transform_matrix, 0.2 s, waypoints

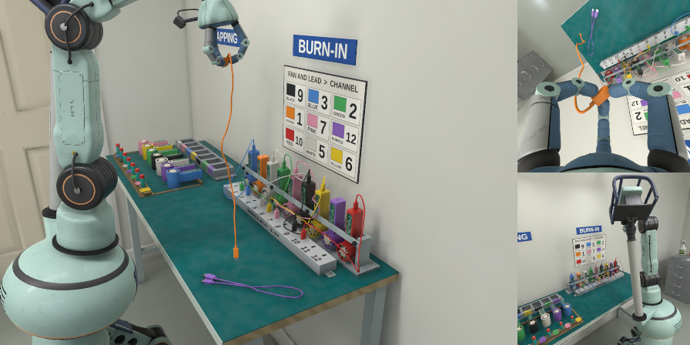R 297 -150 561, 12 -13 -98, 87 49 4, 17, tips 0 -18 132, 14 8 131, -13 7 132. Base. Camera -134 -1077 683, 45 81 -37, 87 -49 -1
matrix: -0.481 0.868 0.121 0.297 0.859 0.495 -0.133 -0.150 -0.175 0.040 -0.984 0.561; gripper: 0.017; thumb: 0.000 -0.018 0.132; index: 0.014 0.008 0.131; middle: -0.013 0.007 0.132
base: 0.000 0.000 0.000

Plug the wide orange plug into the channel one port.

matrix: -0.491 0.864 0.111 0.315 0.859 0.501 -0.108 -0.085 -0.149 0.042 -0.988 0.545; gripper: 0.002; thumb: 0.000 -0.013 0.129; index: 0.010 0.006 0.128; middle: -0.008 0.002 0.128
